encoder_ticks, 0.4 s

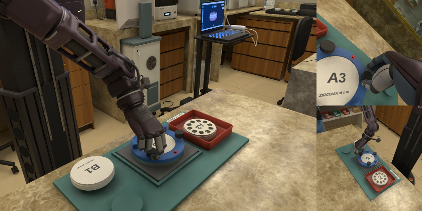R joints 93 46 -136 106 31 -56 118, 499 -241 64, -1 0 -100, 92 -40 -1, 15, tips 12 25 104, 19 54 105, 4 53 103, -8 34 52, -17 34 47. Torso joints 783. Base. Camera 699 -678 427, -34 82 -45, 92 39 0
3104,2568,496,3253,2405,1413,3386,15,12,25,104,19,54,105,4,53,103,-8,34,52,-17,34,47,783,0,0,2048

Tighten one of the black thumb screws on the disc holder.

3036,2503,612,3184,2583,1184,3574,0,20,69,75,16,31,94,4,33,94,-8,34,49,-18,34,44,784,0,0,2048
